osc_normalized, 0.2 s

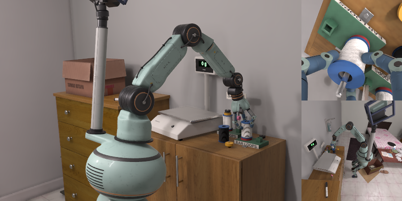R 569 -135 898, 28 -11 -95, -11 98 -15, 47, tips 0 -32 146, 21 14 145, -33 17 146. Base. Camera -1002 -1201 1405, 65 74 -19, 75 -67 -4

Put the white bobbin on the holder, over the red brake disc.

[-0.002, 0.000, -0.010, 0.000, 0.000, 0.000, 0.32, 0.003, -0.064, 0.016, 0.048, 0.026, 0.013, -0.073, 0.055, 0.022, 0.000, 0.000, 0.000]
